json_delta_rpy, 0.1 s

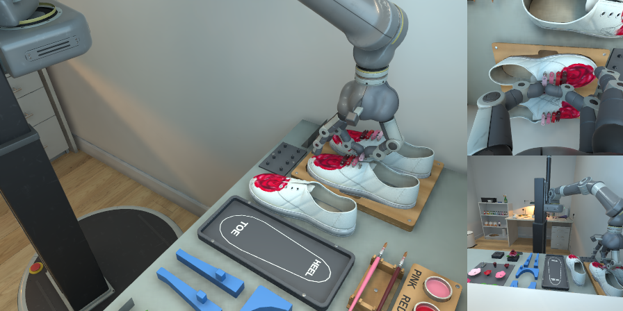R 455 -642 107, 1 -8 -100, -17 98 -9, 1, tips 0 -14 158, 30 95 175, 0 10 160, -30 99 175. Base. Camera -174 -943 645, 50 59 -63, 73 -68 -5

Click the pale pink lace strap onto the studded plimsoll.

{"arm": {"position": {"x": -0.3, "y": -0.4, "z": -2.2}, "thumb": {"thumb_x": 0.0, "thumb_y": 2.5, "thumb_z": -1.4}, "index": {"index_x": 0.0, "index_y": 3.3, "index_z": -1.4}, "middle": {"middle_x": 0.0, "middle_y": -4.3, "middle_z": -2.6}, "ring": {"ring_x": 0.0, "ring_y": 1.2, "ring_z": -1.1}}}
